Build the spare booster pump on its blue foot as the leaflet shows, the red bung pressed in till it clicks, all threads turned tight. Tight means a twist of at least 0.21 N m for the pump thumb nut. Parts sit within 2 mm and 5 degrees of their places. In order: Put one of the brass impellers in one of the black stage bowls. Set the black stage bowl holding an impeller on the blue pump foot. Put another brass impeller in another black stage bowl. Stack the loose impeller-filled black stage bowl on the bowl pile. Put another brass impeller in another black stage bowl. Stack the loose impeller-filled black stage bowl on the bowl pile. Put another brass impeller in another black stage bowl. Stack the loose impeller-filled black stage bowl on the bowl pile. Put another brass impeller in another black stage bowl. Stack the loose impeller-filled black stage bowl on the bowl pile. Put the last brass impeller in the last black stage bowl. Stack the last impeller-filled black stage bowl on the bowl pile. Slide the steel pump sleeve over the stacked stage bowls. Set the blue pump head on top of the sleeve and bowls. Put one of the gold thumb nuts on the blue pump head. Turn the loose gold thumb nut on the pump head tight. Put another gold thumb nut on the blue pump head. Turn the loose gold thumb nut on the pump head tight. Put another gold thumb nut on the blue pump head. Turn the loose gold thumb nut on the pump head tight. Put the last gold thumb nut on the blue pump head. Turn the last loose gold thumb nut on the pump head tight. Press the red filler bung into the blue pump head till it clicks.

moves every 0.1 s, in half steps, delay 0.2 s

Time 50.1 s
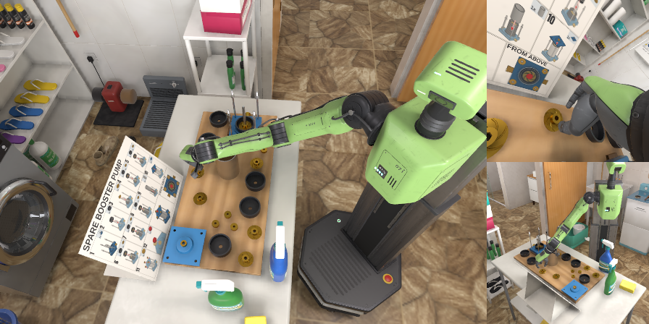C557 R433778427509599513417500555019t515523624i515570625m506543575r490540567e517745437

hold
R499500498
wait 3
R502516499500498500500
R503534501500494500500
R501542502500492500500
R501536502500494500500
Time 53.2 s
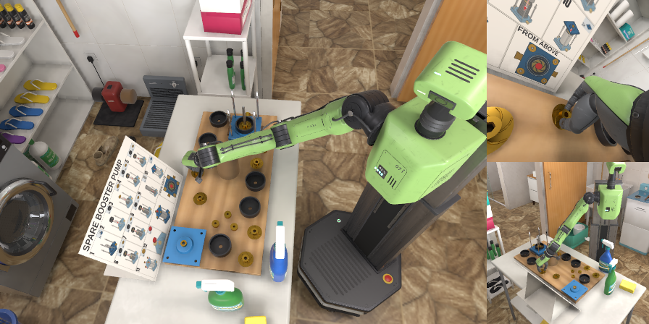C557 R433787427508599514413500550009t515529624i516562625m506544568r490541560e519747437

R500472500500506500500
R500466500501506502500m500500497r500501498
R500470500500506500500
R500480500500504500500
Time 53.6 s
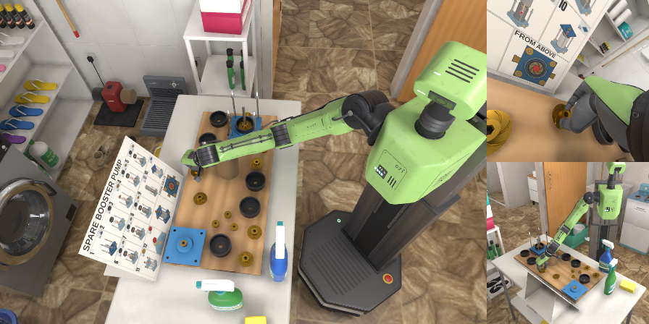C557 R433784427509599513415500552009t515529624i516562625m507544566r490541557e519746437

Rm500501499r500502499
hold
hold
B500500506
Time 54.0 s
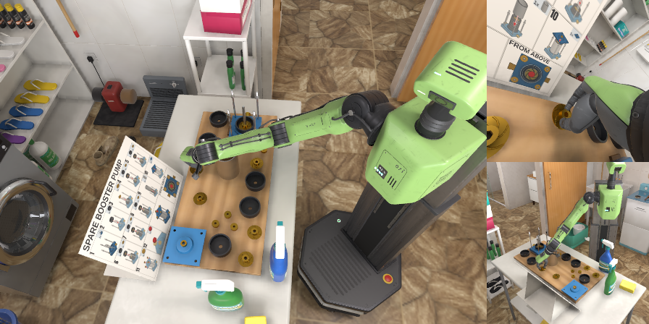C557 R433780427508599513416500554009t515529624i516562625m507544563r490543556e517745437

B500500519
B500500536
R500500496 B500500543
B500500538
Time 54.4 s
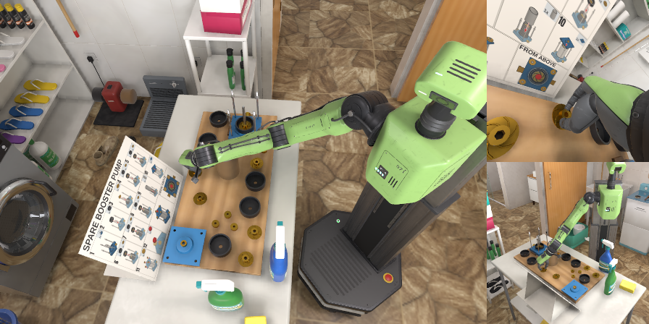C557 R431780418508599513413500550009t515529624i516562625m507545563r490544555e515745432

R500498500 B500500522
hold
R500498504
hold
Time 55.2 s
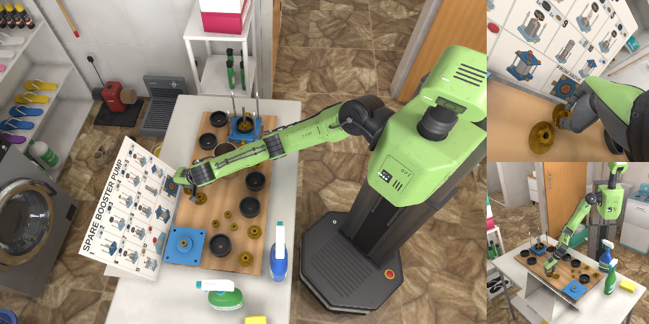C557 R429780405507599514410500543009t515529624i516562625m507545563r490544555e511745425

hold
hold
R505494484500494500500t503510498
R512488467499486498500
R523480444499478498500
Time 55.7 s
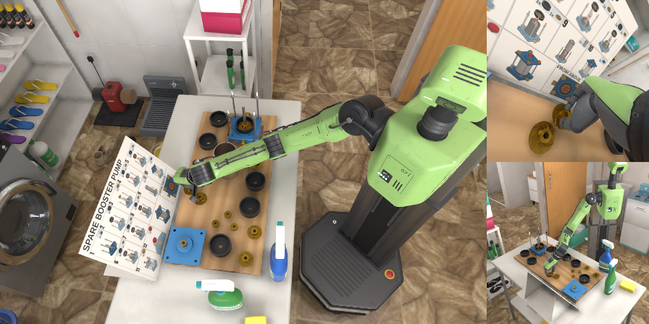C557 R429780405507599514410500543009t515529624i516562625m507545563r490544555e511745425

R531472424498470496500
R538468416500466496500
R540464415499464498500
R542468418500462500500
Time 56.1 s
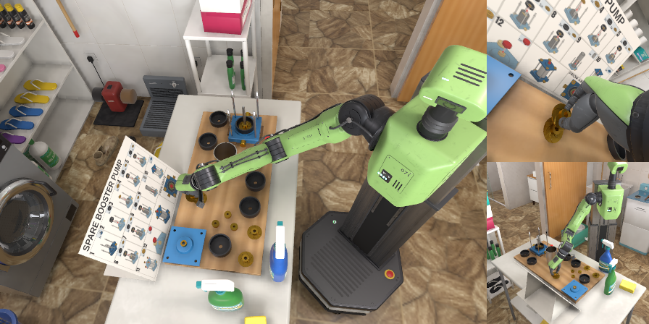C557 R435775392506599515403502526009t516529624i516562625m507545563r490544555e513749420

R543474422500462500500
R545482426500464500500
R544488428500464500500t500510497
R543498431500464500500
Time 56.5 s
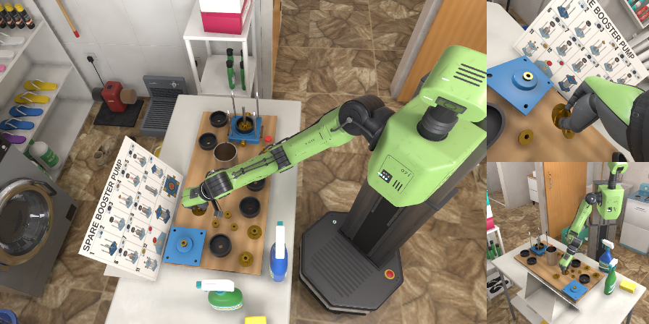C557 R442770377502599516400502501009t516529624i516562625m507545563r490544555e516752414

R543510434500464500500
R543524435498464501500
R542536436498464501500
R535540444498470501500
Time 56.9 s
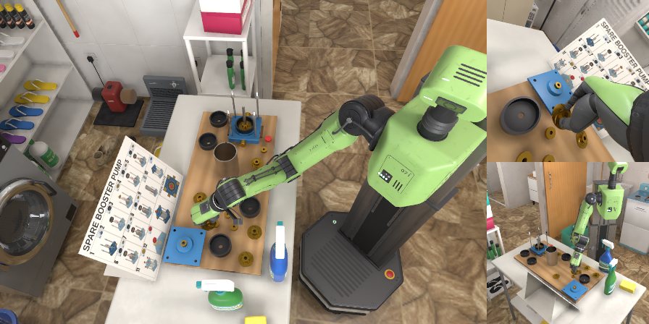C557 R451769363497599516403502474009t515530624i516563625m507545563r490544555e522757407

R527536457498478501500
R520524472498486501500
R512512485500492500500
R505504493
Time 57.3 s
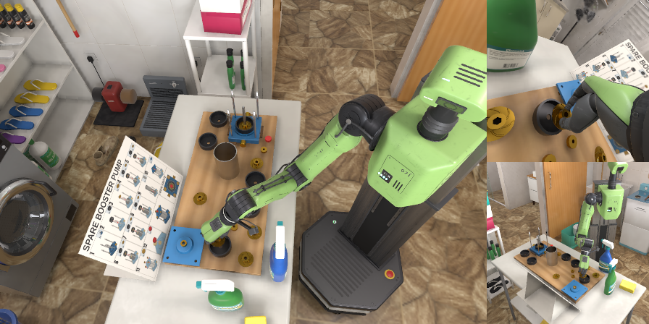C557 R459777351493599514411501454009t515530624i516563625m507545563r490544555e530761402

hold
hold
hold
hold
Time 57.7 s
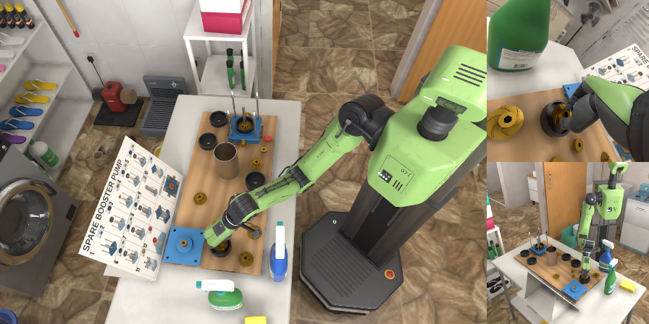C557 R460778349493599514413501450009t515530624i516563625m507545563r490544555e532762401

R497514499502498499500
R495528498504496498500
R497532499504496498500
R499526498
R502518499
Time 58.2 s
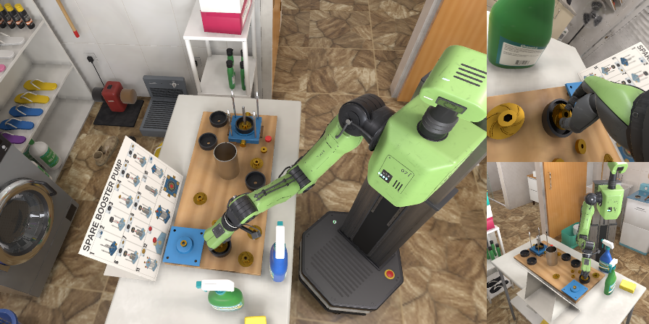C557 R459782349493599515414502449009t515530624i516563625m507545563r490544555e532762400

R502510499
hold
R500502500
hold
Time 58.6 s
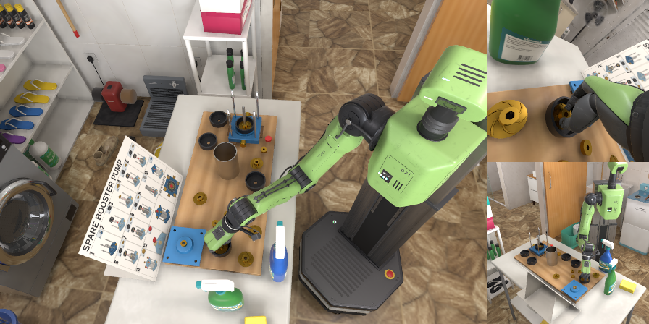C557 R460786349494599515414502448009t515530624i516563625m507545563r490544555e534763401

hold
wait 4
R501500502t502510497i500492498
hold
hold
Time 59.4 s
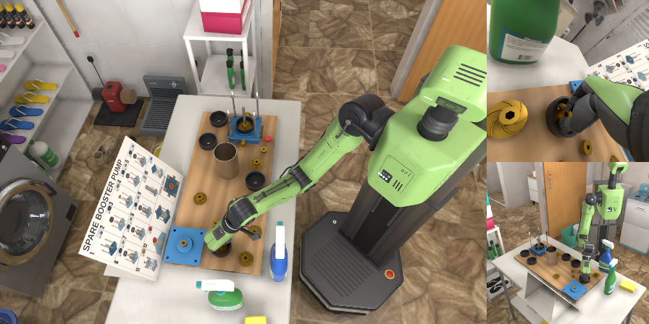C557 R460786349493599515414502448009t515530624i516562625m507545563r490544555e534763401

hold
Rt501505499i501495499
Rt500499500i500499500
Rt500498500i500501500
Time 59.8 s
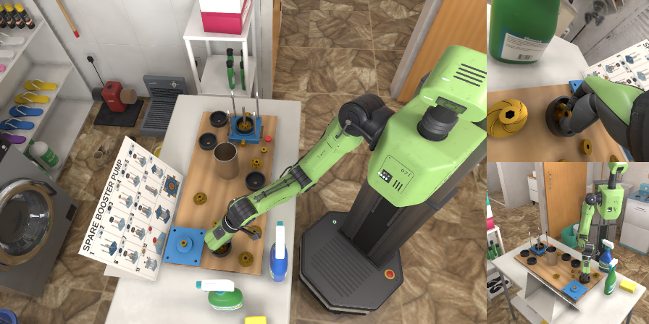C557 R460786349493599515414502448009t516530624i515563625m507545563r490544555e534763401

Rt500497500i500503500
hold
Rt500499500
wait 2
R499482498
R499464498500502500500
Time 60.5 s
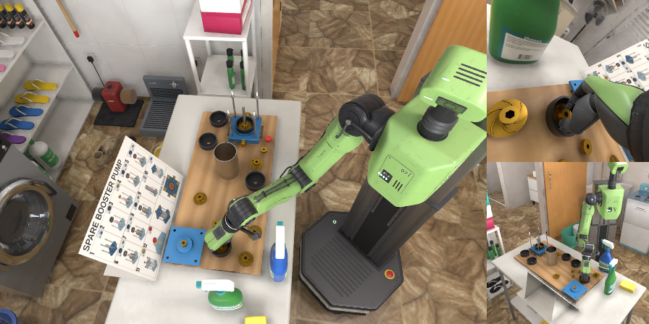C557 R460786350493599516414502448014t516527624i515566625m507545563r490544555e534763401

R500456500m500499504r500498504
R500458500500502500500i500501500m500500506r500499505
R500470500t500499500m500499504r500499505
R500484500m500500506r500499506
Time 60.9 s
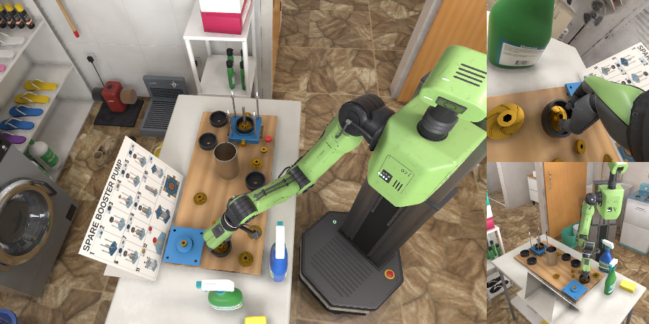C557 R460780349493599516414502449014t516527624i515567625m507544564r490543556e532762400

Rm500500505
Rm500500505r500498504
hold
hold
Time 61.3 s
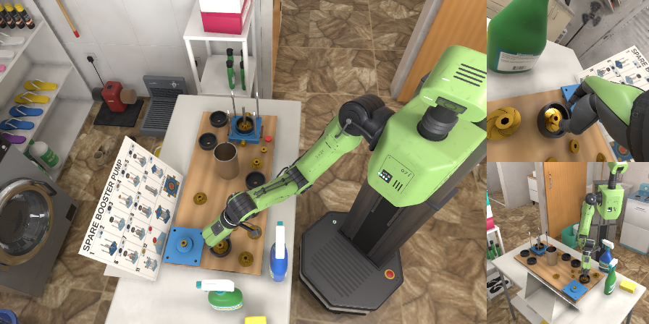C557 R460776349493599516414502450015t516526624i515568625m507543571r490541564e530761399

Rt499499501i500502501m499500502r500500501
Rt499491502i500511502m499501510
Rt499478502i501521502m498514535
Rt500468499i505529499m498537547
Rt501471497i505526497m499558539
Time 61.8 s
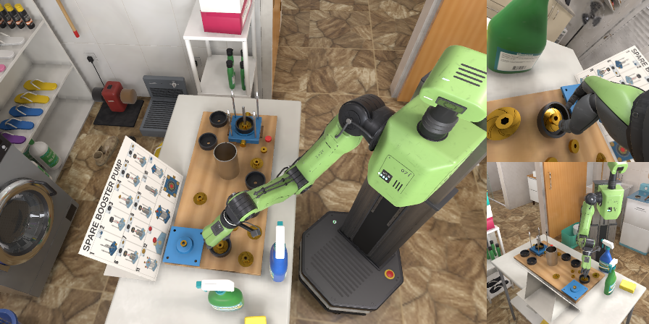C557 R460776349493599516414502450023t515521625i515575627m506543580r490540566e530761399

Ri506517497m502545518
Rt500492498i505508498m502527502
Rm502512499
hold
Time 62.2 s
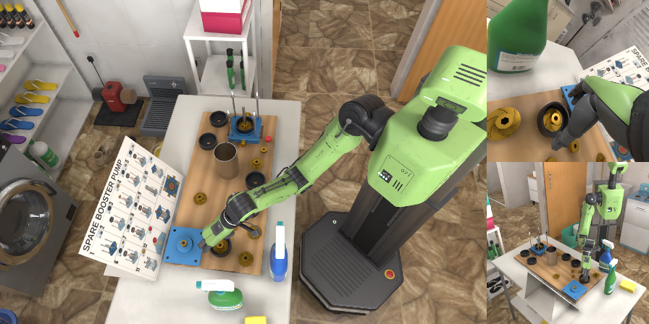C557 R459776349493599516414502450096t515490623i521605625m505598626r490540566e530761399

hold
Rm500501500
R499500503500502500500t500509501i500496500m500495500
R496500511497504504500t500517501i500488500m500488500
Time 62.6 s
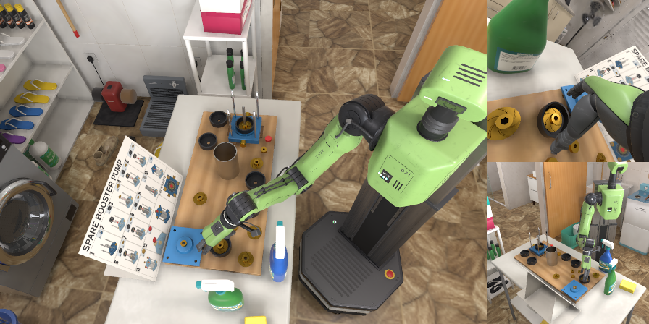C557 R460776349493599516414502450096t515488623i524604625m507606625r490540566e530761399

R492500524495508507500i500490500m500488500
R488496542491514513500t500513500i500494499m500488500
R483492556488518520500t500514500i500492499m500488500
R484486562485520523500t500515500i500489500m500488500
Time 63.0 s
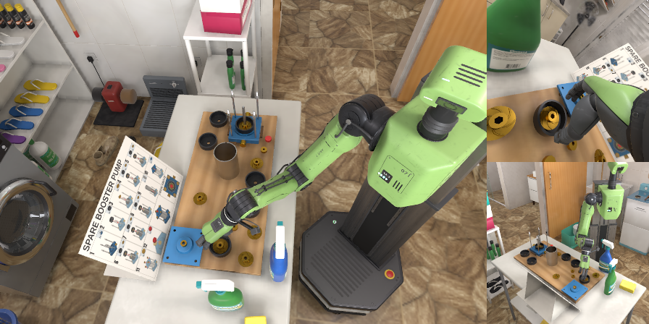C557 R458776353490599514411498454074t515504624i524592626m507595625r490540566e530762402

R489480562481518525500t500514500i500489500m500488500
R498474553478512527500t500510500i500488500m500488500
R508472538477504525500t500508500i500488500m500488500
R523480515474494520500t500508500i500488500m500488500
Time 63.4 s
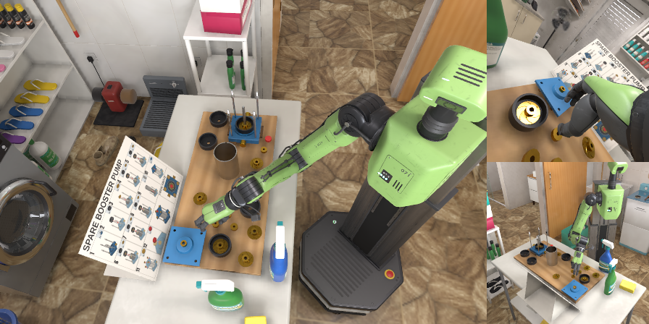C557 R455772365474597503408477468045t515520624i524581626m506580625r490540566e533761421

R537492493474486515500t500508500i500487500m500488500
R546518468479478511500t501502499i500498499m500498499
R550540448485476505500t500501500i500497500m500498500
R541548448492482502500t500500499i500498500m500499500
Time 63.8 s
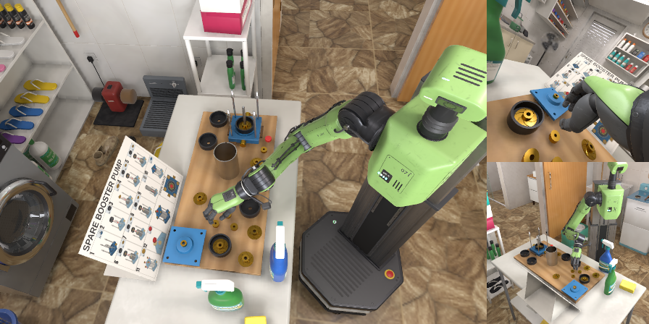C557 R460769366462591484415459468021t515530624i524566626m506565625r490540566e538757440

R529540456496486502500t500505499i500494499m500495499r500500498
R517528471t500499500i500499500m499500500r499500500
R510514484498496501500t500503500i500499500m500499500r500500499
R505506493t500499501r500500501
